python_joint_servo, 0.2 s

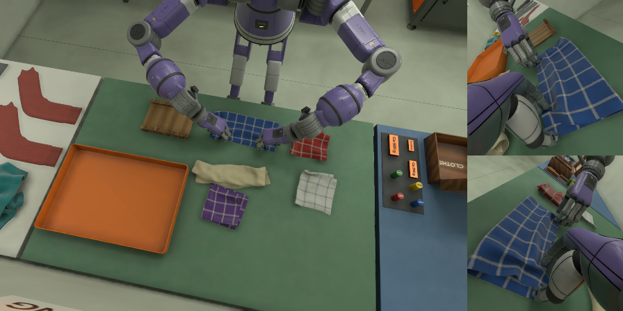R joints 91 46 -76 96 95 -56 -44, 490 -95 26, 0 0 -100, 10 99 0, 40, tips 15 20 125, 21 74 125, 4 74 125, -12 75 121. L joints 109 48 -101 94 111 -45 -52, 497 119 26, 0 0 -100, -11 99 0, 40, tips 15 -20 124, 21 -74 125, 4 -74 126, -12 -75 122. Torso joints 398. Base. Camera 957 43 971, -37 -5 -93, -19 98 2
right.servo_j([1.587, 0.803, -1.333, 1.681, 1.657, -0.982, -0.766])
right.gripper.move(0.040)
right.move_thumb(0.015, 0.020, 0.125)
right.move_index(0.021, 0.074, 0.125)
right.move_middle(0.004, 0.074, 0.125)
right.move_ring(-0.012, 0.075, 0.121)
left.servo_j([1.902, 0.844, -1.768, 1.647, 1.946, -0.781, -0.912])
left.gripper.move(0.040)
left.move_thumb(0.015, -0.020, 0.124)
left.move_index(0.021, -0.074, 0.125)
left.move_middle(0.004, -0.074, 0.126)
left.move_ring(-0.012, -0.075, 0.122)
torso.move(0.398)
base.move(0.000, 0.000, 0.000)

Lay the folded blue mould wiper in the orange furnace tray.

right.servo_j([1.627, 0.809, -1.339, 1.696, 1.687, -1.007, -0.760])
right.gripper.move(0.048)
right.move_thumb(0.015, 0.015, 0.125)
right.move_index(0.021, 0.078, 0.125)
right.move_middle(0.004, 0.079, 0.125)
right.move_ring(-0.012, 0.079, 0.121)
left.servo_j([1.930, 0.860, -1.757, 1.679, 1.951, -0.814, -0.896])
left.gripper.move(0.049)
left.move_thumb(0.015, -0.014, 0.124)
left.move_index(0.021, -0.078, 0.125)
left.move_middle(0.004, -0.078, 0.126)
left.move_ring(-0.012, -0.080, 0.122)
torso.move(0.400)
